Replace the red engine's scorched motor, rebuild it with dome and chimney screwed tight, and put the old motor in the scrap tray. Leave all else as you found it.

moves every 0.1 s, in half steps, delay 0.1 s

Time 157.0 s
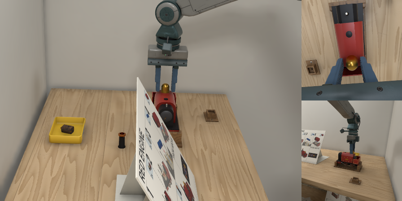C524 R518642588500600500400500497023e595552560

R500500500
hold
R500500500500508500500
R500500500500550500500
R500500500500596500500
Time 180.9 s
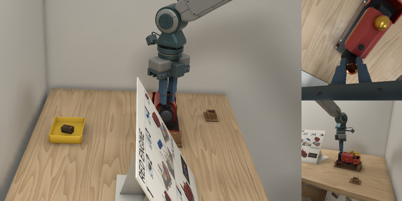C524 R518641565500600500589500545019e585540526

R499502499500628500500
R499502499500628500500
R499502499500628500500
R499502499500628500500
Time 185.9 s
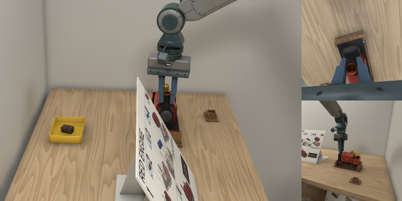C524 R518641565500600500407500537019e593542545

R499502499500630500500
R499502499500628500500
R499502499500628500500
R500502500500628500500
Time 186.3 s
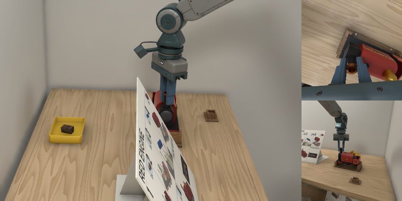C524 R518641565500600500471500596019e590540538

R500502500500628500500e486498472
R499502499500628500500
R499502499500628500500
R499502499500628500500
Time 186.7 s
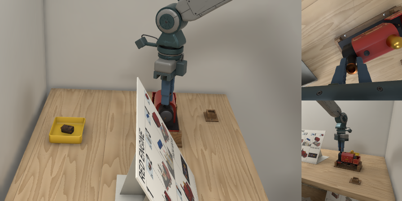C524 R518641565500600500557500582019e587540531

R499502499500628500500
R499502499500628500500
R499502499501628499500
R499502499500628500500
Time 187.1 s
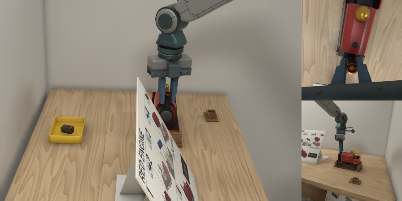C524 R518641565500600500600500507019e583541524

R499504499500628500500
R499504499500622500500
R499502499500602500500
R499502499500576500500
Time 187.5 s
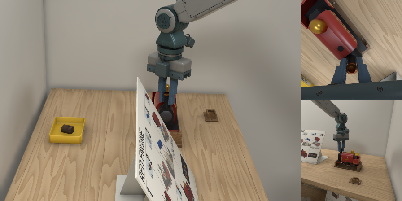C524 R518641565499600500573500431019e580542517

R500502497500542500500
R500502497500516500500
hold
hold
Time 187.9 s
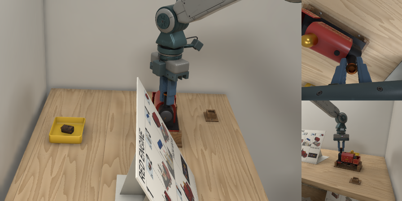C524 R518641566499600500558500419019e579543516

R500502497500524500500
R500502497500546500500e494504494
R500502497500540500500
hold
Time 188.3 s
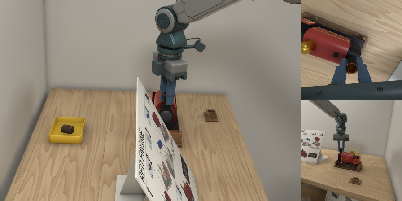C524 R518641566499600500540500408019e579543515

hold
hold
R500502497500500500512
hold
hold
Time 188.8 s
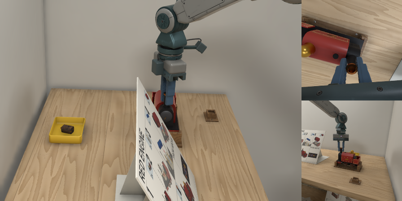C524 R518642565499600500538500408031e579543515

hold
hold
hold
R500478500
R501454501500498500500
